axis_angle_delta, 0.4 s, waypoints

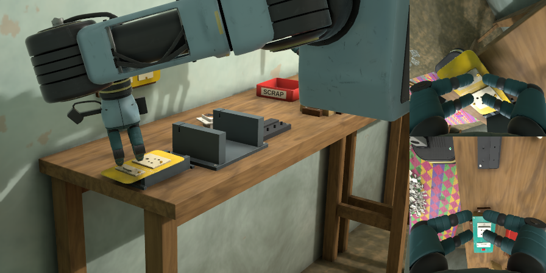R 394 -432 144, 0 0 -100, 100 0 0, 14, tips 19 -15 109, 19 15 109, -19 15 109, -19 -15 110. L 459 135 33, -12 -10 -99, 78 -63 -3, 12, tips 19 14 109, 19 -14 109, -19 -14 109, -19 14 109. Base. Camera -313 898 434, 59 -75 -31, -79 -62 0

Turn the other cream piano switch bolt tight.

right position: 0.0 0.0 0.0; rotation: -0.32 -0.95 0.03 0.1; gripper: 1.3; thumb: 0.0 0.0 0.0; index: 0.0 0.0 0.0; middle: 0.0 0.0 0.0; ring: 0.0 0.0 0.0
left position: 1.9 -0.4 0.0; rotation: 0.01 0.07 1.00 60.6; gripper: 1.1; thumb: 0.0 0.0 0.0; index: 0.0 0.0 0.0; middle: 0.0 0.0 0.0; ring: 0.0 0.0 0.0
base: 0.0 0.0 0.0
